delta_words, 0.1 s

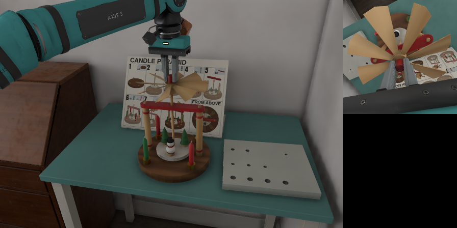R -13 291 763, 0 100 0, -92 0 38, 17. Camera 1394, -2 48 88, 100 4 0

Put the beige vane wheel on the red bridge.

R down 11 close 17
